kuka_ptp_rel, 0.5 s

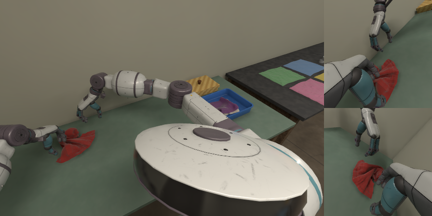R joints 126 11 -83 58 104 -64 -32, 914 140 132, 0 0 -100, 26 96 0, 62, tips 21 17 153, 30 99 154, 6 99 154. L joints 129 66 -87 99 90 -59 3, 802 344 139, -1 0 -100, -86 51 0, 62, tips 21 -17 153, 30 -99 155, 6 -99 155. Torso joints 280. Base. Camera 83 150 773, 64 -40 -65, -57 -82 -5

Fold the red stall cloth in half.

R: PTP_REL {A1 -3.04, A2 -3.80, A3 0.08, A4 -4.34, A5 -1.63, A6 2.21, A7 -1.07}
R: GRIP(61.8)
L: PTP_REL {A1 -4.02, A2 1.15, A3 -0.92, A4 -2.40, A5 -3.55, A6 4.82, A7 2.00}
L: GRIP(62.2)
SET_torso({t1 0.8})
